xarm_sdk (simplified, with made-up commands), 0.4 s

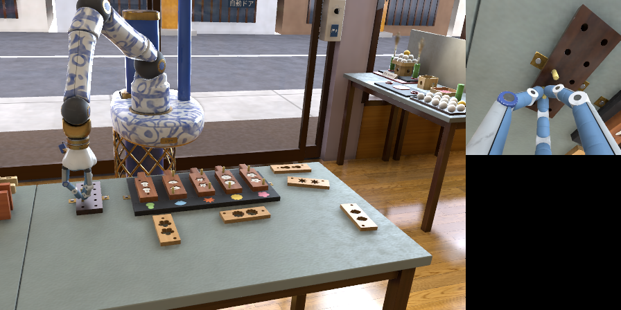R 457 -258 39, -1 0 -100, 0 100 0, 2, tips 0 -8 146, 9 4 146, -9 5 146. Base. Camera 1715 -233 664, -88 30 -37, 30 95 5
arm.set_servo_cartesian([456.7, -258.2, 39.3, -179.7, -0.3, -179.8])
arm.set_gripper_position(14)
arm.move_thumb(0.0, -8.0, 146.0)
arm.move_index(8.5, 4.4, 146.2)
arm.move_middle(-8.8, 4.5, 145.8)
base.move(0.0, 0.0, 0.0)

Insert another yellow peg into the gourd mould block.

arm.set_servo_cartesian([457.8, -248.6, 73.9, -179.7, -0.3, -179.8])
arm.set_gripper_position(5)
arm.move_thumb(0.0, 5.1, 137.7)
arm.move_index(-9.9, -4.9, 133.9)
arm.move_middle(8.6, -4.6, 133.7)
